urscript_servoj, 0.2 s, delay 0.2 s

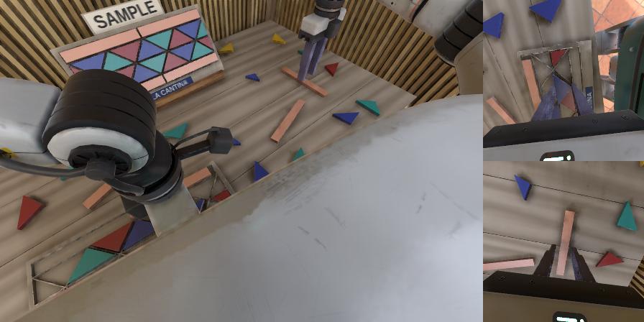R joints 84 63 -79 66 86 -95 -7, 503 -513 889, -1 1 -100, 17 -98 -1, 39. L joints 108 11 -99 124 -78 76 23, 263 1 903, 0 1 -100, -100 -4 0, 41. Torso joints 316. Base. Camera 128 -36 1270, 44 -27 -86, -52 -86 0
servoj([1.4643, 1.1058, -1.3760, 1.1601, 1.4975, -1.6524, -0.1273]) # right
rq_move(177) # right
servoj([1.8796, 0.1898, -1.7294, 2.1619, -1.3677, 1.3319, 0.3967]) # left
rq_move(174) # left
set_torso([0.316])
set_base([0.000, 0.000, 0.0000])

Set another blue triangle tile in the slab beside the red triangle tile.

servoj([1.4462, 1.1081, -1.3805, 1.1659, 1.4895, -1.6230, -0.1211]) # right
servoj([1.8790, 0.1883, -1.7444, 2.1652, -1.3744, 1.3092, 0.3988]) # left
rq_move(194) # left
set_base([0.000, 0.000, 0.0004])
